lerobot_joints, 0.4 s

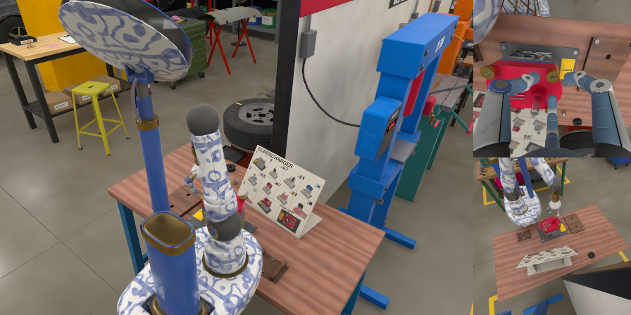R joints -85 12 -33 127 9 43 -18, 259 279 209, 0 0 -100, 44 90 0, 46, tips 0 -31 147, 26 15 146, -26 16 147. Torso joints 588. Base. Camera -540 -507 1124, 66 51 -55, 61 -79 0
{"j1.pos": -84.7, "j2.pos": 11.9, "j3.pos": -32.9, "j4.pos": 127.0, "j5.pos": 9.4, "j6.pos": 43.2, "j7.pos": -18.2, "grip.pos": 32, "thumb_x.pos": 0.0, "thumb_y.pos": -31.3, "thumb_z.pos": 146.6, "index_x.pos": 26.4, "index_y.pos": 15.1, "index_z.pos": 146.5, "middle_x.pos": -26.3, "middle_y.pos": 15.6, "middle_z.pos": 147.0, "t1.pos": 587.7, "forward.pos": 0.0, "left.pos": 0.0, "turn_left.pos": 0.0}

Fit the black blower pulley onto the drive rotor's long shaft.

{"j1.pos": -86.2, "j2.pos": 5.5, "j3.pos": -33.2, "j4.pos": 122.5, "j5.pos": 3.7, "j6.pos": 52.9, "j7.pos": -12.7, "grip.pos": 50, "thumb_x.pos": 0.0, "thumb_y.pos": -44.0, "thumb_z.pos": 146.6, "index_x.pos": 38.0, "index_y.pos": 22.0, "index_z.pos": 146.5, "middle_x.pos": -37.8, "middle_y.pos": 21.8, "middle_z.pos": 146.9, "t1.pos": 587.6, "forward.pos": -0.1, "left.pos": -0.1, "turn_left.pos": 0.0}
